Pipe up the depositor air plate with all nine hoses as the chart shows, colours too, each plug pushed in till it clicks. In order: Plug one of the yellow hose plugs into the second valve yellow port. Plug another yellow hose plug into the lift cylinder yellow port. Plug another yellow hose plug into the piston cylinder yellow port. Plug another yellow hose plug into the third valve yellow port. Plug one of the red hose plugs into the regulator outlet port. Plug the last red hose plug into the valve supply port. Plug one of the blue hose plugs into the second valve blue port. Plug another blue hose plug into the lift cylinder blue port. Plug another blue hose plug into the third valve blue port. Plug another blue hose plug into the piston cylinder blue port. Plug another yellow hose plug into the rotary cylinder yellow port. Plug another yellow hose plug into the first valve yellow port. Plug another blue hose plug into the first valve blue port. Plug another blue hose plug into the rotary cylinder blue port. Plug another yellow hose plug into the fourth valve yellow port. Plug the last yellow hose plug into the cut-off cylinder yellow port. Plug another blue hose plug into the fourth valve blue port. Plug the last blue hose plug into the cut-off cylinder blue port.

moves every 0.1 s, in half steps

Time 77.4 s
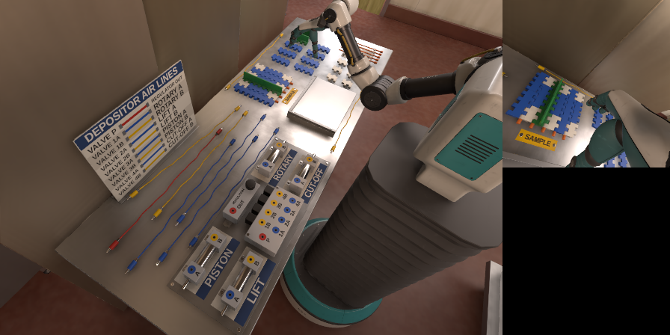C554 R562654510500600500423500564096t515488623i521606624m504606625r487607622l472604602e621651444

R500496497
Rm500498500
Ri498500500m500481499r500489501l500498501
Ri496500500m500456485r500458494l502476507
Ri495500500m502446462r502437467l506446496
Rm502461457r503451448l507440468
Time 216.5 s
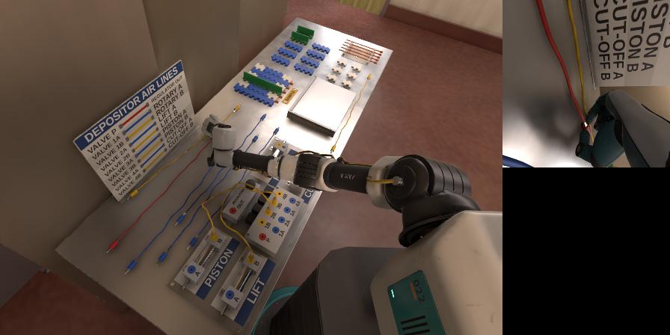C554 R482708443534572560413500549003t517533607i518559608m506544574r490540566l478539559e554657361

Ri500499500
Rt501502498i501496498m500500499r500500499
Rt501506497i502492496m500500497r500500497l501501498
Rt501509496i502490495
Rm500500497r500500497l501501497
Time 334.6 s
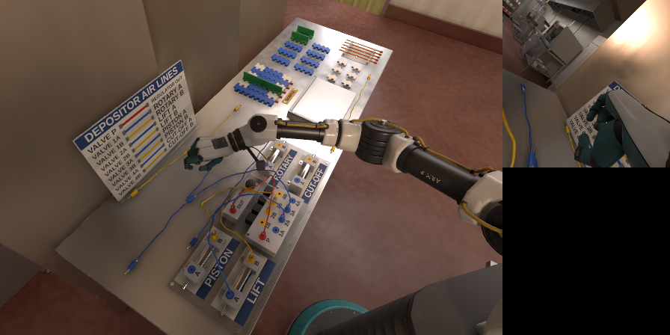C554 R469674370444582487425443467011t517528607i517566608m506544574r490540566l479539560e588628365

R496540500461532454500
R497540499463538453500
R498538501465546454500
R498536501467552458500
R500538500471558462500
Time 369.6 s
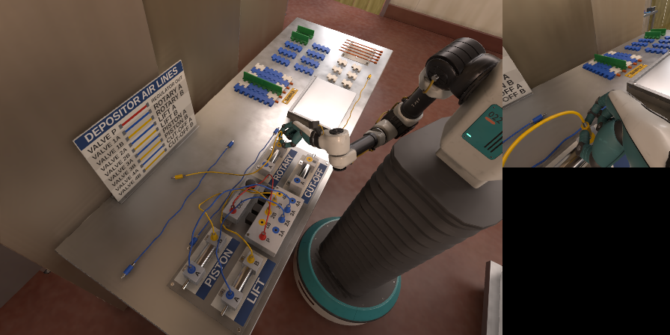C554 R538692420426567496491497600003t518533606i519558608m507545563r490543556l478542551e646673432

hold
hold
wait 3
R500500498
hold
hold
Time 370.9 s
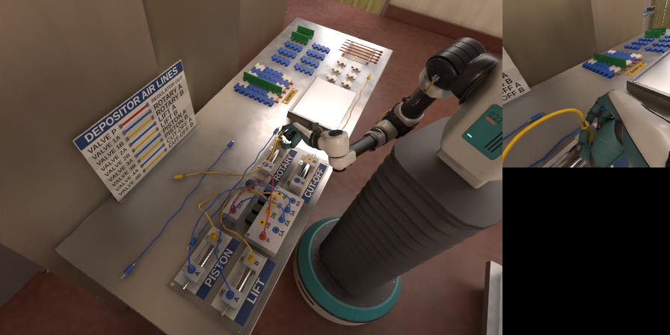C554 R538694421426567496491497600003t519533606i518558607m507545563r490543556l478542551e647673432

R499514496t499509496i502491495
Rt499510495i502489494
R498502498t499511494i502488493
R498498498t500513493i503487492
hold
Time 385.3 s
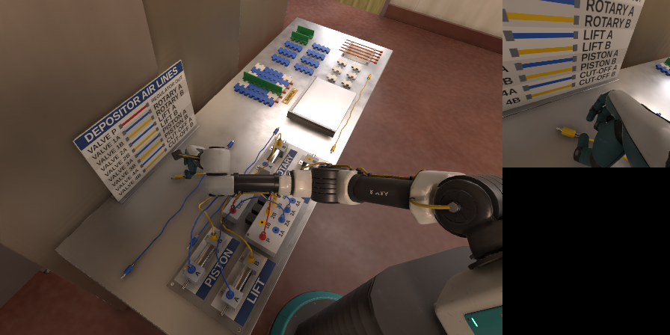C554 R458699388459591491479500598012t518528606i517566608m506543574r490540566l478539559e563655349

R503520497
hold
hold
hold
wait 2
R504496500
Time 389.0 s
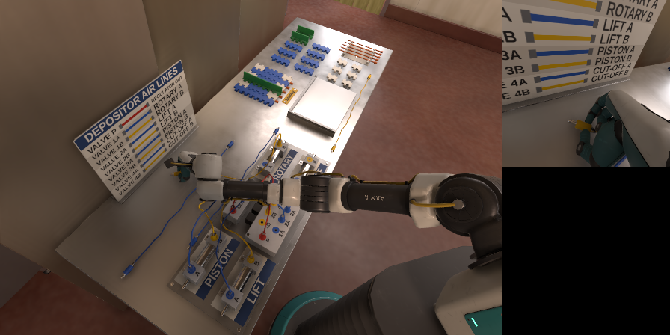C554 R452702386462592492473498596002t518534606i518558608m506544566r490540559l478540553e556654343

R549396467535470485500t500504498i501495497m500501498r500501498
R563398454546462481500t500505497i501493496r500501499l500501499
R574406448552456478500t501506497m500501499r500501499l500501499
R576416444555454475500t501507496i502492496r500501499
R575426445555454475500t501508496r499501499
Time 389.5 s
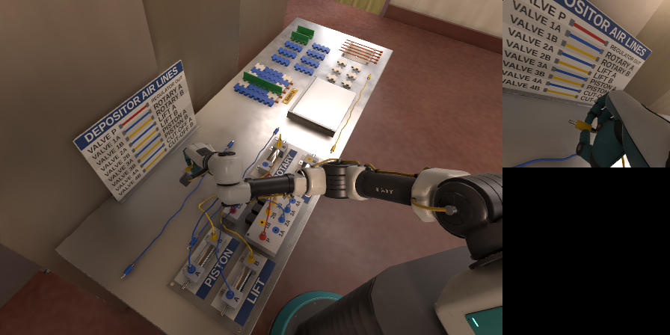C554 R467680377475595517445472578002t518534606i519558607m506545563r490542557l478542551e573655356

R573434446555454475500
R574442448555454475500i501492496
R574450448555456475500
R577458446555456475500
R581466445555454475500
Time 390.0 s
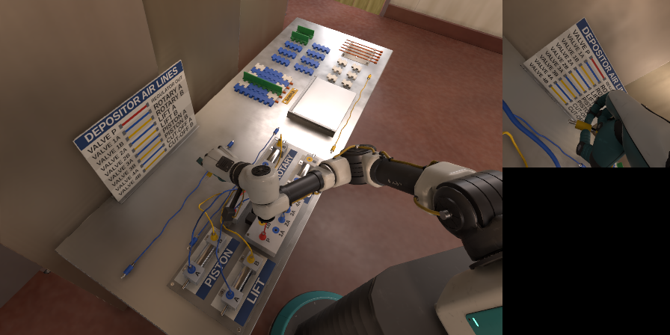C554 R485667366480585550416459536002t518534606i519558608m506545563r489542556l478542551e587650366

R585476443555454475500
R588490440555454475500
R592502436555454475500
R598510433555454475500
R599524435553456476500
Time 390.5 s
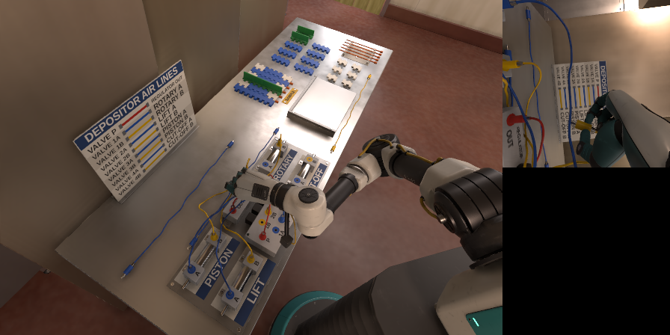C554 R506664354471561574405472486002t518534606i519558608m506545563r489542556l478542551e606647369

R592548440552458478500
R579570450546462481500
R551588466539470484500t501509496i501490495
R523592482527478487500
R504582494
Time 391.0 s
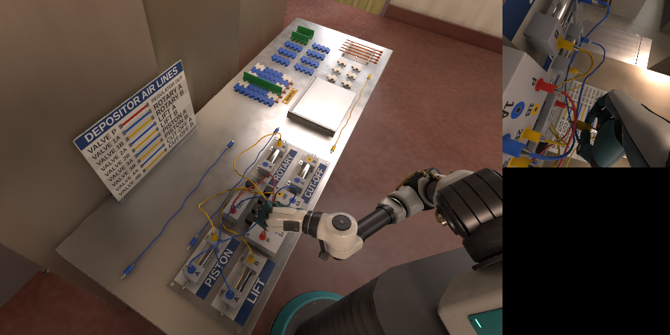C554 R521678344457539582411496455002t518534606i518557608m506545563r489542556l478542551e633657350

R499562498
R498532496
Rt501506498i501493497r500501499
Rt501504499i501495498
Rr500501500
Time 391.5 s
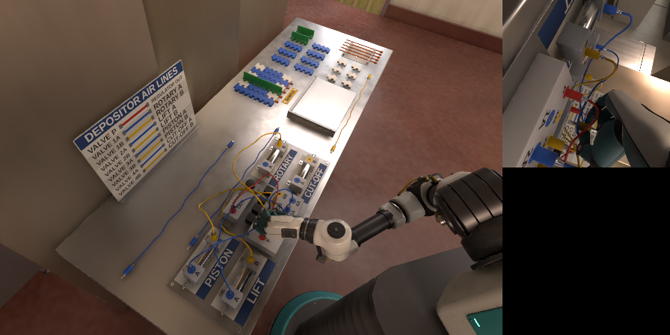C554 R521686344456538581412498453002t517534606i518557608m506545563r490543556l478542551e635658347

Rr500500501
hold
R497498499
R495498498
hold
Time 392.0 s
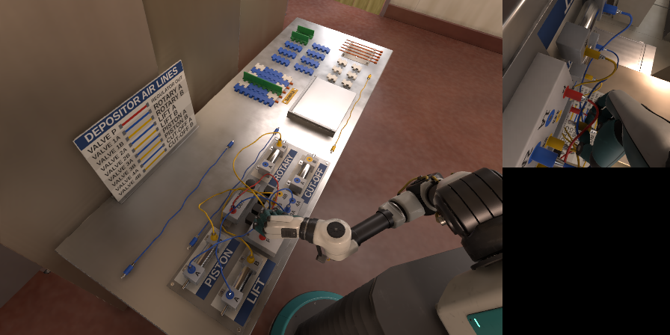C554 R521686344456539581412498453003t518534607i518557608m506545563r490543557l478542551e634658347

hold
hold
hold
hold
hold
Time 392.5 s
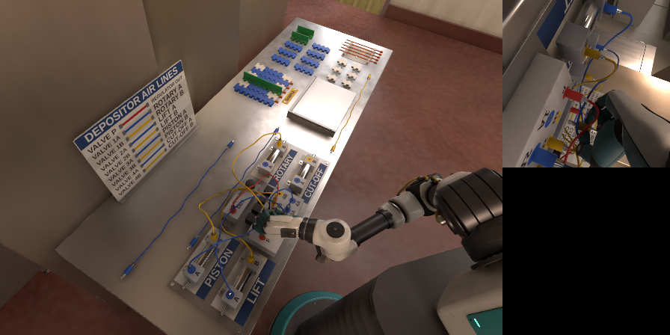C554 R521686344456539581412498453003t518534607i518557608m506545563r490543557l478542551e634658347

hold
R498506496
R498512494499500503500
R498516494
R498514496
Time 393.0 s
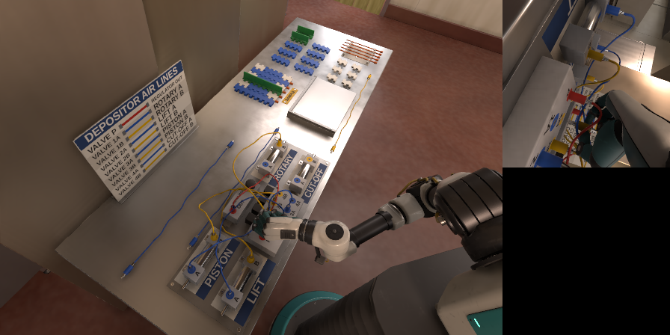C554 R520689344456539581412497453003t518534607i518557608m506545563r490543557l478542551e635658346

R498514496
R498512496
R497510497
R499508498
R499504498
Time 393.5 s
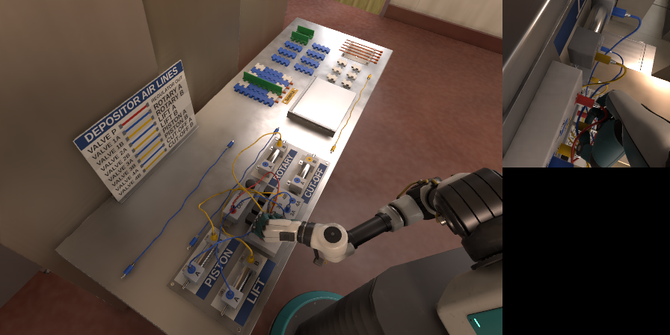C554 R520692344456539581412497453003t517534607i518557608m506545563r490543557l478542551e634659345

R499502498
Rt501506497i501494497
Rt501507497i501493497
Rt501508496i501492496r500500499
R499504498t502513493i503487492m500500501r500499500l501500501
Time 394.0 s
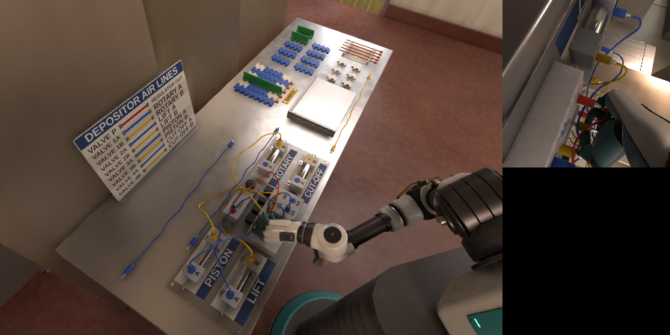C554 R520692344456539581412496453002t517534606i518557608m506545563r490543556l478542551e634659345

R499510498498500501500t503521487i504480486
R503516501496500502500t504524484i505478483
R507520506495500504500r500501500l500500499
R508520508496500506500m500500499r500501499
R501516508496500506500t505524485
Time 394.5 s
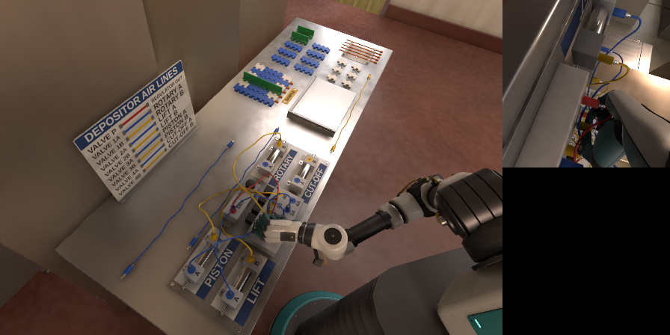C554 R521694344454539580412492453001t516535605i519557608m506545563r490543556l478542551e634658347

R498516505i505477483
R496516500
R500516496
R507512495
R510508498
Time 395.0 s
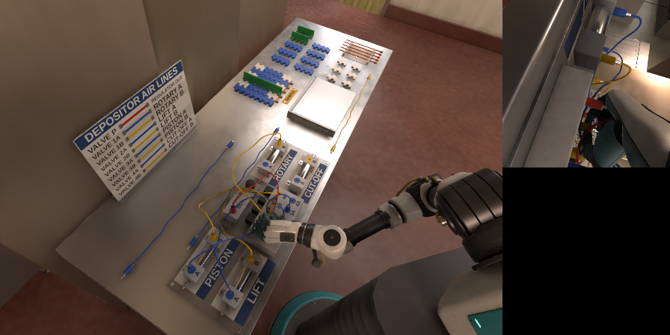C554 R520695344453540579412490453000t515536606i519557608m506545563r490543556l478542551e634658347

R510510502
R507512506
R502514506
R502518504
R503520501
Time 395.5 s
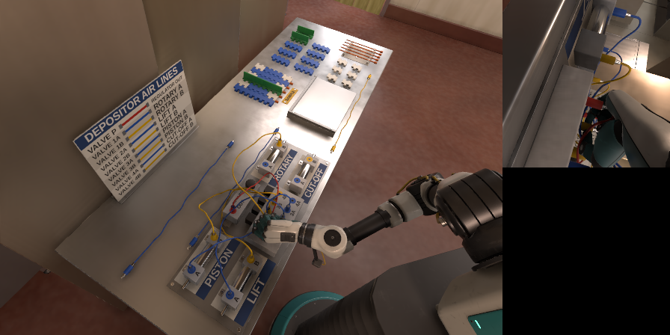C554 R521695344453539579412490453000t515536606i518558608m506545563r490543556l478542551e634657348

R502516499
R499508498505500491500
R497502497506500489500
hold
hold
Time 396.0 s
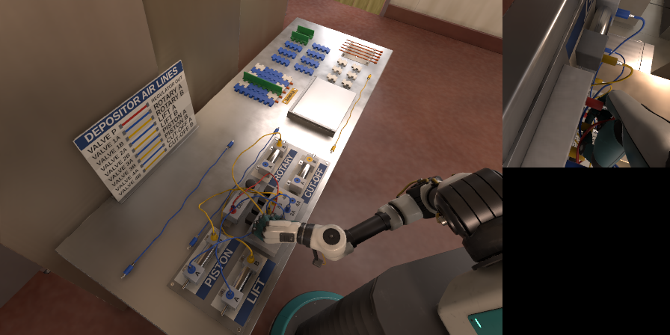C554 R521695344455540580412494453000t515536606i519557608m506545563r490543556l478542551e634659346

hold
hold
R499500498
R498494496
hold
hold
